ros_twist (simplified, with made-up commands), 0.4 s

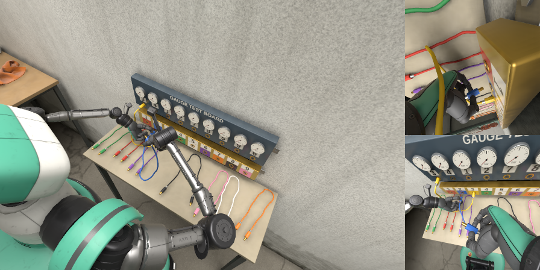R 394 -11 265, -29 67 -68, 87 -12 -48, 2, tips 18 35 107, 18 59 107, 6 45 62, -10 43 56, -22 42 51. L 552 98 91, 29 -95 -6, 9 -3 100, 2, tips 18 -36 106, 18 -60 107, 7 -46 60, -10 -44 54, -22 -43 49. Base. Camera 26 -405 967, 59 24 -77, 48 -88 8

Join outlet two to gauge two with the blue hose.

right_twist: {linear: {x: 0.000, y: 0.000, z: 0.000}, angular: {x: 0.00, y: 0.00, z: 0.00}}
right_gripper: {position: 0.000}
right_thumb: {thumb_x: 0.000, thumb_y: 0.000, thumb_z: 0.000}
right_index: {index_x: 0.000, index_y: 0.000, index_z: 0.000}
right_middle: {middle_x: 0.000, middle_y: 0.000, middle_z: 0.000}
right_ring: {ring_x: 0.000, ring_y: 0.000, ring_z: 0.000}
right_little: {little_x: 0.000, little_y: 0.000, little_z: 0.000}
left_twist: {linear: {x: 0.026, y: -0.002, z: 0.002}, angular: {x: -0.01, y: -0.30, z: 0.02}}
left_gripper: {position: 0.000}
left_thumb: {thumb_x: 0.000, thumb_y: 0.000, thumb_z: 0.000}
left_index: {index_x: 0.000, index_y: 0.000, index_z: 0.000}
left_middle: {middle_x: 0.000, middle_y: 0.000, middle_z: 0.000}
left_ring: {ring_x: 0.000, ring_y: 0.001, ring_z: 0.002}
left_little: {little_x: 0.001, little_y: 0.003, little_z: 0.003}
cmd_vel: {linear: {x: 0.000, y: 0.000}, angular: {z: 0.000}}
